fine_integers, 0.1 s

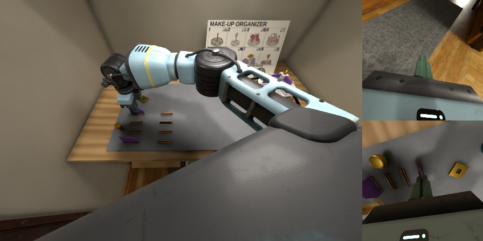R 597 9 851, 0 0 -100, 91 -42 0, 4. L -161 267 388, -82 0 -57, 0 100 0, 0. Base. Head -25 56. Camera 182 -30 1289, 51 -24 -83, -42 -91 0
59724,892,85054,-26463,-16854,-37,387,-16102,26747,38837,-65,-21791,-5,0,0,0,0,-4366,9766

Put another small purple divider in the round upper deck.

59707,900,85077,-26454,-16866,-52,0,-16110,26743,38839,-66,-21789,-4,46,17,-13,-3,-4366,9766
